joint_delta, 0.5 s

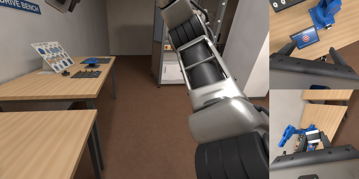R joints 130 46 -67 82 -78 101 66, 446 -218 518, 62 32 -72, -14 -85 -51, 42. L joints 128 48 -92 110 -74 99 -110, 410 190 310, 31 3 -95, 13 -99 1, 110. Torso joints 236. Base. Head -50 25. Camera 99 -71 442, 58 -69 -42, -77 -64 0

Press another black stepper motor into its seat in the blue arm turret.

R500497499497499499500488 L500501500499500501498500 B502500481
